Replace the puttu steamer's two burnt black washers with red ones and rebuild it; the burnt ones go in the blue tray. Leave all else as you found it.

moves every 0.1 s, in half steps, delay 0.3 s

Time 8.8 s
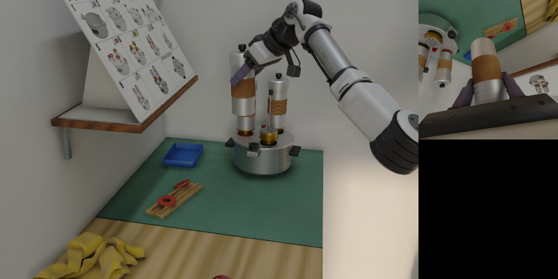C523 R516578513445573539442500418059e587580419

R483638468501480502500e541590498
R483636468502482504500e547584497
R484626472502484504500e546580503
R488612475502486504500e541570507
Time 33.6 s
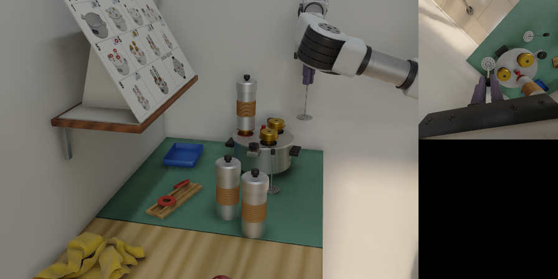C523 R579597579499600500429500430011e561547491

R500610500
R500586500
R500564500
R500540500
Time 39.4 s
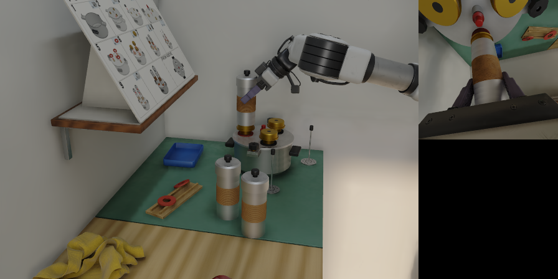C523 R526601579431571516477500403059e561547481

hold
hold
R502464499e503492496
R502426499
R500386500e512464492
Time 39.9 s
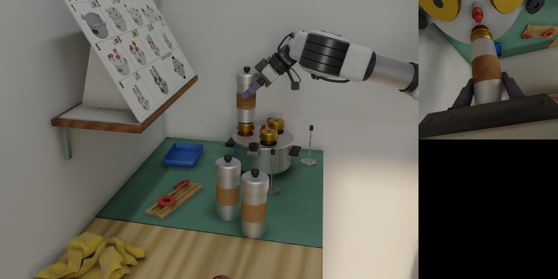C523 R526600580431571516477500403059e561547481

R499366498e510472498
R500360491e511470495
R498364477501500502500e506482490
R490380443e509486463
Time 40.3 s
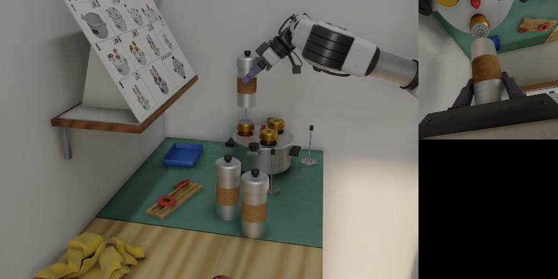C523 R526581579431571516477500403059e563542480

R486398409e516486431
R483410391e525478413
R483416384500498500500e529480411
R482430378e531492406
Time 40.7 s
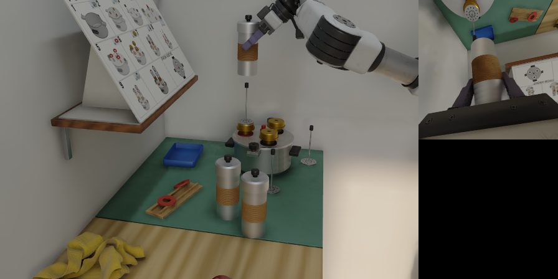C523 R524556569431571516477500403059e565538473

R480448370e533504402
R477472363e537520396
R470488362498498501500e538534398
R456498366e542532407
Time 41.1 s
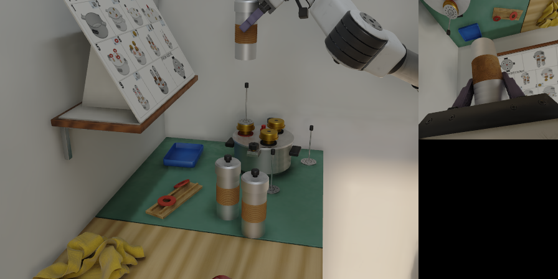C523 R521542544431571516478501403059e571537454

R442500373e544526419
R424504381501498502500
R415514390
R417546404
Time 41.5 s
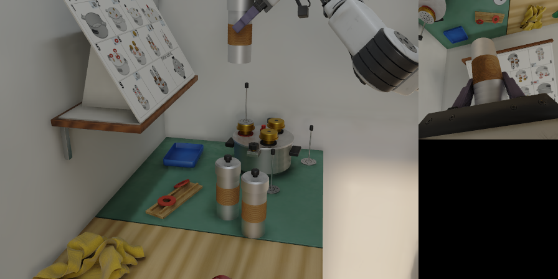C523 R513540517431571515478500402059e579543435

R429578421500498500500
R445610440
R460626457e511588468
R468634466
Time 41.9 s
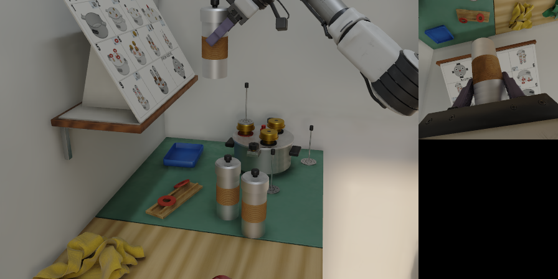C523 R497549497431571515479500402059e583552426

R469634468
R471634467
R471634467
R470634465500498500500e520584491
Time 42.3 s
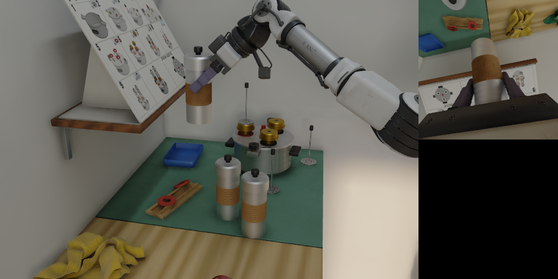C523 R489576489431571515479500402059e586569420

R470634465
R470634465
R470630465
R474622468e517566507
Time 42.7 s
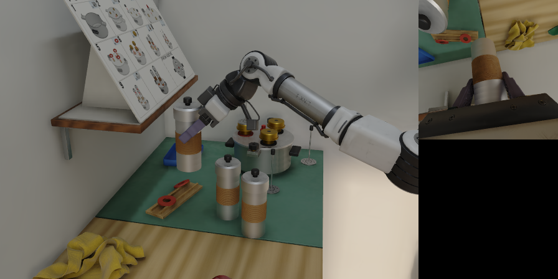C523 R483603483431571515480500402059e590586418

R479612475
R486590485
R495566494
R499540498
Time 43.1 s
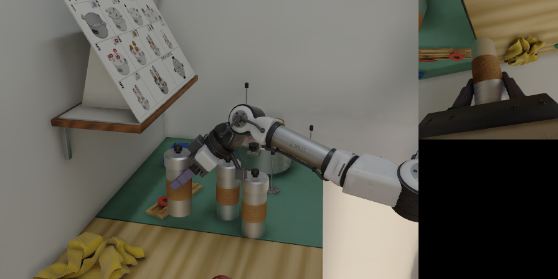C523 R478629476431571515480500402059e593599419

R502524499
hold
hold
R500498500
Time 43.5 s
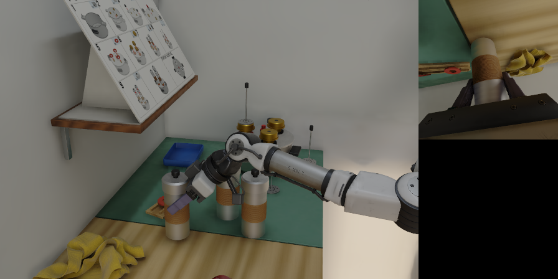C523 R477639476431571514480500402059e594604420

hold
hold
R500498500500500500522
hold
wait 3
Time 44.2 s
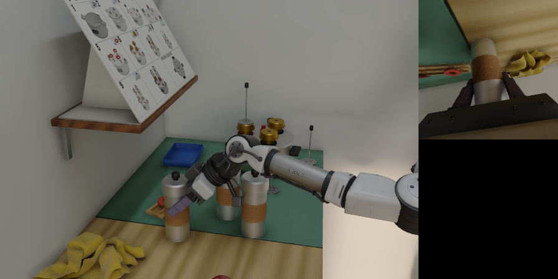C523 R477640476431571514480500402059e594604420

hold
R510488498
R531464494
R544440490e527484472
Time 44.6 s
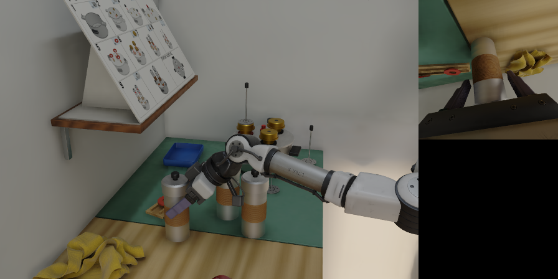C523 R477639476431571514480500402081e594604420

R550424489e527476469
R541408494e515462475
R522384496499500498500e494436483
R510372513499500494500e471420496
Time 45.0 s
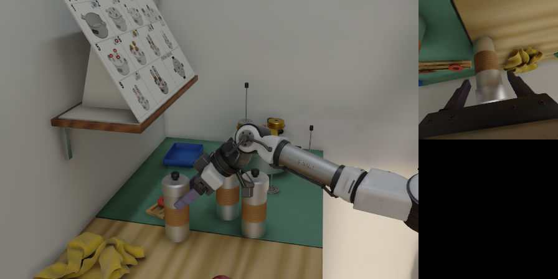C523 R485629474431571514480500402081e599601415

R513372536499498489500e456412510
R526396569500498482460e444416527
R539430601500496476460e433426545
R545462623498496472460e425440562
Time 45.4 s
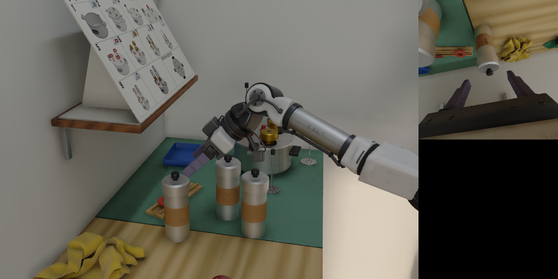C523 R489605476433573513481501402081e595586414

R549478632498494472500
R550482633498494472469
R552484633498494472500
R552482633498496472500e433462602
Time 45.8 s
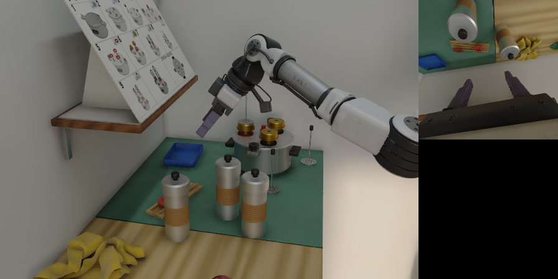C523 R497594499447584511484503401057e581573425

R552484633498494472500
R552482633498494472500
R552482633496494473500e459450619
R552482633496494473500e470446623
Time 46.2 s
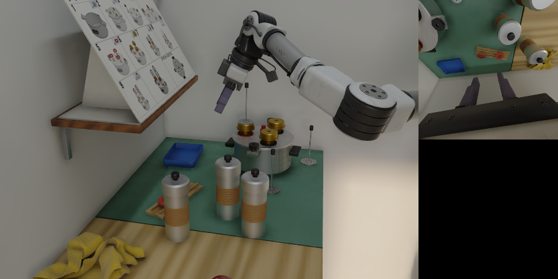C523 R507591526463593507489504401040e567564445

R552480633496494473500e480442627
R551480631498494472500e490448629
R550480629496494473500e499462633
R545482614498494477500
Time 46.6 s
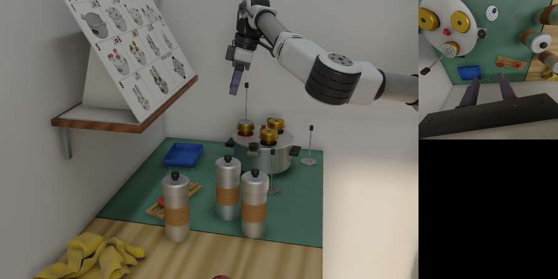C523 R518587553481598503495502400040e561554470

R537486591498496481500
R522492556499498489500
R510496526500500496500
hold
